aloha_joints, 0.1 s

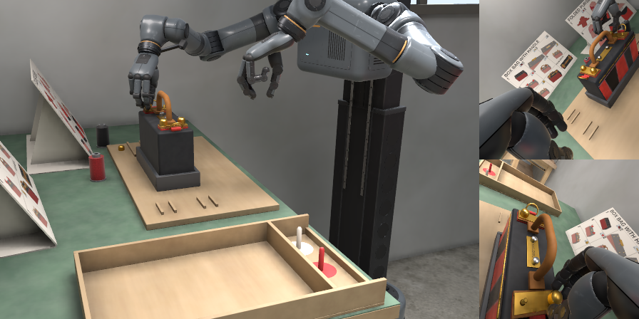R joints 49 48 -37 95 64 -70 5, 666 -151 194, 0 -2 -100, 78 63 -1, 17, tips 16 31 123, 25 66 124, 6 63 123, -13 40 62. L joints 38 63 -14 109 76 -82 3, 600 267 288, -1 1 -100, -82 57 1, 22, tips 17 -27 124, 25 -66 125, 6 -66 125, -13 -41 66. Torso joints 700. Base. Camera 1334 1163 519, -57 -76 -32, -80 60 1
[0.656, 1.097, -0.243, 1.901, 1.329, -1.424, 0.061, 0.23, 0.017, -0.027, 0.124, 0.025, -0.066, 0.125, 0.006, -0.066, 0.125, -0.013, -0.041, 0.066, 0.857, 0.831, -0.639, 1.659, 1.115, -1.218, 0.081, 0.17, 0.016, 0.031, 0.123, 0.025, 0.066, 0.124, 0.006, 0.063, 0.123, -0.013, 0.040, 0.062, 0.700, 0.000, 0.000, 0.000]

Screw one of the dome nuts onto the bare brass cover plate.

[0.656, 1.098, -0.242, 1.901, 1.329, -1.424, 0.061, 0.24, 0.016, -0.028, 0.124, 0.025, -0.066, 0.124, 0.006, -0.067, 0.125, -0.013, -0.040, 0.066, 0.911, 0.810, -0.607, 1.517, 1.384, -1.257, -0.372, 0.08, 0.018, 0.043, 0.120, 0.025, 0.062, 0.123, 0.006, 0.058, 0.122, -0.013, 0.041, 0.064, 0.700, 0.000, 0.000, 0.000]
